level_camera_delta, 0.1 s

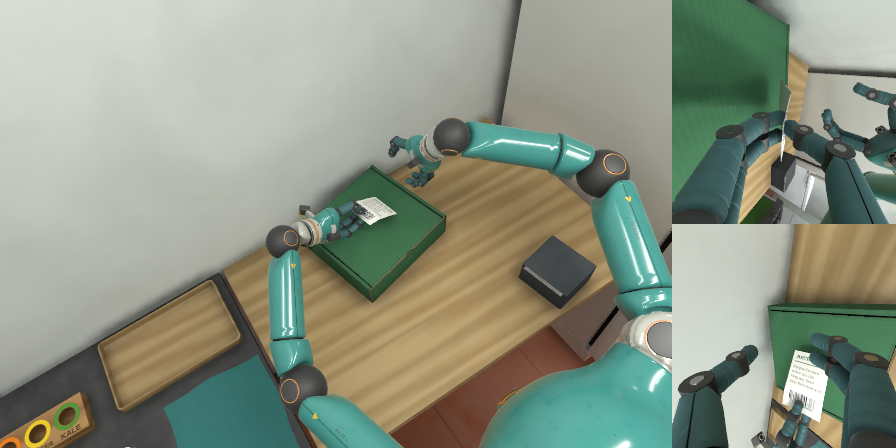R 20 976 792, -40 82 41, 57 57 -59, 57, tips 0 -38 146, 12 37 147, -12 37 147. L -93 1026 697, 66 49 57, 38 -87 32, 0, tips 0 7 145, 12 -6 146, -12 -6 146. Base. Camera 1189, -12 83 54, 99 15 0

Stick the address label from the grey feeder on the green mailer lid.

R500500500500500500499t500500500i500500500m500500500 L494501504500500500500t500490495i500507496m500506498 B500500500
